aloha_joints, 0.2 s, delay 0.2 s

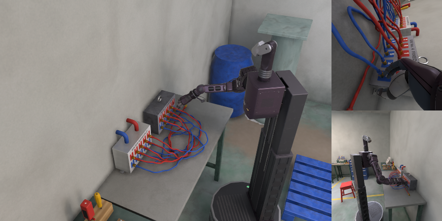R joints -14 43 14 82 72 -31 -83, 427 -475 78, 42 -44 -79, 78 63 6, 34, tips 12 16 105, 20 63 105, 5 63 105, -8 34 54, -18 33 49. Torso joints 816. Base. Camera 683 1366 1508, -6 -78 -62, -99 10 -3
[-0.241, 0.749, 0.242, 1.439, 1.263, -0.542, -1.454, 0.42, 0.012, 0.016, 0.105, 0.020, 0.063, 0.105, 0.005, 0.063, 0.105, -0.008, 0.034, 0.054, -0.018, 0.033, 0.049, 0.816, 0.000, 0.000, 0.000]

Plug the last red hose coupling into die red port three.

[-0.244, 0.618, 0.387, 1.524, 0.837, -0.615, -0.967, 0.42, 0.012, 0.016, 0.105, 0.020, 0.063, 0.105, 0.005, 0.063, 0.105, -0.008, 0.034, 0.055, -0.017, 0.033, 0.049, 0.816, 0.000, 0.000, 0.000]
